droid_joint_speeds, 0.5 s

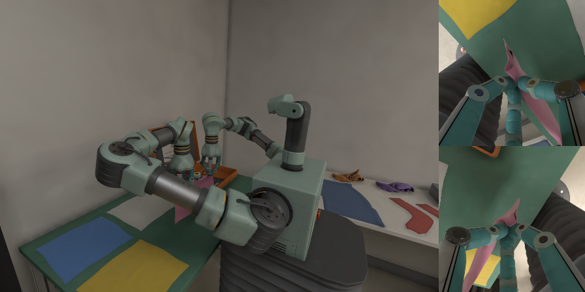R joints 109 29 -81 115 -110 123 49, 389 -86 234, -1 -1 -100, -100 4 1, 1, tips 0 -14 143, 4 -2 147, -5 -5 146. L joints 114 28 -89 113 -103 115 45, 397 102 233, -1 -1 -100, 100 -4 -1, 2, tips 0 17 144, 6 2 146, -4 2 146. Torso joints 331. Base. Camera -81 637 622, 49 -82 -28, -85 -52 4

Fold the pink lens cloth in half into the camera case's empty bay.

[0.01, -0.05, 0.01, 0.00, 0.00, 0.01, 0.04, 0.84, 0.000, 0.000, 0.000, 0.000, 0.000, 0.000, 0.000, 0.000, 0.000, 0.00, 0.05, 0.01, 0.04, 0.00, 0.00, 0.00, 0.85, 0.000, 0.000, 0.000, 0.000, 0.000, 0.000, 0.000, 0.000, 0.000, 0.000, 0.002, -0.192, -0.463]
